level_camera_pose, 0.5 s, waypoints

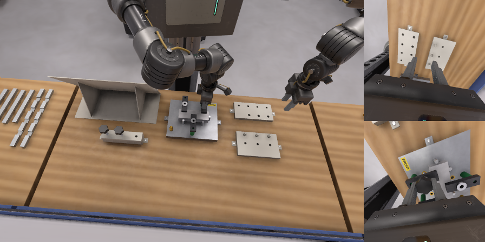R 134 749 513, 0 100 0, -17 0 -99, 36. L 452 630 436, 0 100 0, -7 0 -100, 38. Base. Camera 857, 3 88 48, 100 -3 0
R533687378500600500483500401036 L613658359500600500493500400038 B500500500

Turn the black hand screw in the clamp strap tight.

R534687378500600500482500402054
